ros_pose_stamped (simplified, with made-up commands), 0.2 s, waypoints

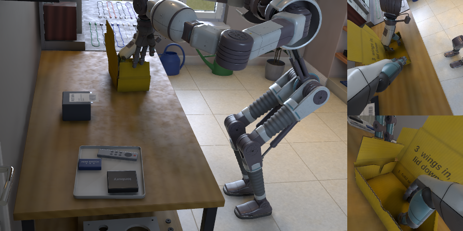R 735 -121 783, 0 0 -100, 91 42 0, 43, tips 22 27 153, 30 90 155, 6 90 155. L 684 159 949, -15 53 -83, -23 80 55, 35, tips 72 -128 92, 38 -178 119, 6 -189 126. Base. Camera 1028 1817 1633, -24 -85 -48, -97 22 9
right_pose: {position: {x: 0.7347, y: -0.1208, z: 0.7834}, orientation: {x: 0.537, y: 0.844, z: 0.000, w: 0.001}}
right_gripper: {position: 0.0429}
right_thumb: {thumb_x: 0.0224, thumb_y: 0.0266, thumb_z: 0.1535}
right_index: {index_x: 0.0297, index_y: 0.0902, index_z: 0.1548}
right_middle: {middle_x: 0.0059, middle_y: 0.0897, middle_z: 0.1547}
left_pose: {position: {x: 0.6842, y: 0.1589, z: 0.9488}, orientation: {x: 0.132, y: -0.948, z: -0.286, w: 0.040}}
left_gripper: {position: 0.0351}
left_thumb: {thumb_x: 0.0722, thumb_y: -0.1279, thumb_z: 0.0916}
left_index: {index_x: 0.0380, index_y: -0.1777, index_z: 0.1187}
left_middle: {middle_x: 0.0060, middle_y: -0.1889, middle_z: 0.1264}
base: {forward: 0.0000, left: 0.0000, turn_left: 0.000}

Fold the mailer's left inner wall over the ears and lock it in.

right_pose: {position: {x: 0.7343, y: -0.1211, z: 0.7692}, orientation: {x: 0.545, y: 0.839, z: -0.005, w: 0.003}}
right_gripper: {position: 0.0413}
right_thumb: {thumb_x: 0.0253, thumb_y: 0.0305, thumb_z: 0.1533}
right_index: {index_x: 0.0299, index_y: 0.0929, index_z: 0.1546}
right_middle: {middle_x: 0.0059, middle_y: 0.0887, middle_z: 0.1548}
left_pose: {position: {x: 0.6751, y: 0.2534, z: 0.9188}, orientation: {x: 0.133, y: -0.950, z: -0.280, w: 0.041}}
left_gripper: {position: 0.0359}
left_thumb: {thumb_x: 0.0732, thumb_y: -0.1278, thumb_z: 0.0916}
left_index: {index_x: 0.0373, index_y: -0.1787, index_z: 0.1186}
left_middle: {middle_x: 0.0063, middle_y: -0.1899, middle_z: 0.1255}
base: {forward: -0.0001, left: 0.0003, turn_left: 0.001}
